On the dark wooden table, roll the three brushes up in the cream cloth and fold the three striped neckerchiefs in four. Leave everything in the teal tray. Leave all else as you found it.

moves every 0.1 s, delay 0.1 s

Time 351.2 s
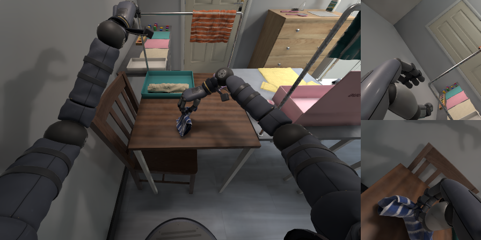C548 R506615365476597498403476491000t517544622i521558625m504556625r487552622l473554610e583588307 L457541416504556583498583444045t515483624i521423625m504423625r488422622l472421609e422581305 E496548

R495482501500512500500e511494498
R497485506500513501500e509494499
R499490510501515502500e508497498
R499492512501516502500
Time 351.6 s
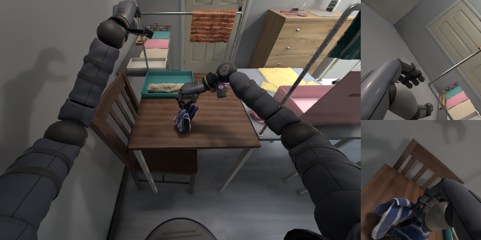C548 R504608366476597503404475510000t517544622i521558625m504556625r487552622l473554610e588586307 L457541416504556583498583444045t515483624i521423625m504423625r488422622l472421609e422581305 E496548

R499492512501516502500
R499492512501516502500
R499492512501516502500
R499492513501516502500
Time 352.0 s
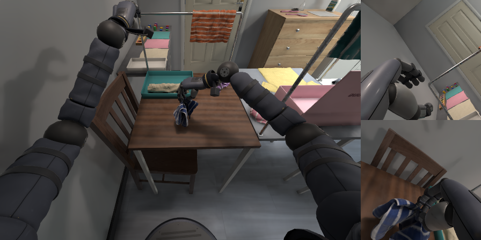C548 R504604372474596510409472532000t516544622i521558625m504556625r487552622l473554610e590585306 L457541416504556583498583444045t515483624i521423625m504423625r488422622l472421609e422581305 E496548

R499492513501516502500
R499492512500515502500
R499492513501515502500
R499494516501516501500
